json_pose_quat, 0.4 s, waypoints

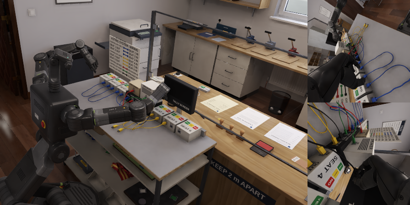R 733 -179 1033, 72 1 -70, 0 100 1, 7, tips 16 31 124, 15 61 125, 7 45 63, -10 43 56, -22 42 51. L 505 400 1074, 34 0 -94, 0 100 0, 20, tips 15 -22 125, 15 -71 126, 6 -43 74, -10 -40 66, -21 -39 59. Base. Camera -514 -1336 1941, 61 62 -49, 74 -67 9
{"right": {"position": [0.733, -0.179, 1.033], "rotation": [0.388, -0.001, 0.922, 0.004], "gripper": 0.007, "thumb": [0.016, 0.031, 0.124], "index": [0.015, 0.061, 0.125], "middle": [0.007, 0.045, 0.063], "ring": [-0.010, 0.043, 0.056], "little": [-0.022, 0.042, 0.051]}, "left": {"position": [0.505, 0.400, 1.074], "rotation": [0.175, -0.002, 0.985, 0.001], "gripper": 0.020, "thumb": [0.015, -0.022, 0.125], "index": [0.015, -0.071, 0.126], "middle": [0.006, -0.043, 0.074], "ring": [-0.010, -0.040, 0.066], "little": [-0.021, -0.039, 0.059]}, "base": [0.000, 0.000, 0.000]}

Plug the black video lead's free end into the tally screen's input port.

{"right": {"position": [0.740, -0.179, 1.032], "rotation": [0.390, 0.001, 0.921, 0.003], "gripper": 0.000, "thumb": [0.017, 0.056, 0.115], "index": [0.020, 0.037, 0.115], "middle": [0.007, 0.046, 0.063], "little": [-0.021, 0.041, 0.052]}, "left": {"rotation": [0.174, -0.002, 0.985, 0.001], "thumb": [0.015, -0.022, 0.124], "index": [0.015, -0.070, 0.126]}}
